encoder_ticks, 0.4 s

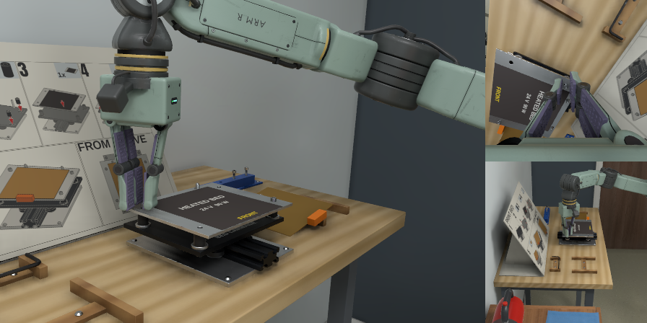R joints -42 105 -86 56 -80 102 -53, 434 612 85, 0 0 -100, 45 89 1, 13. Torso joints 585. Base. Camera -159 628 259, 95 -24 -21, -23 -97 5
1568,3246,1071,2685,1142,3204,1442,13,585,0,0,2048

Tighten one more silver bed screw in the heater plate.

1579,3234,1096,2705,1124,3216,816,13,585,0,0,2048
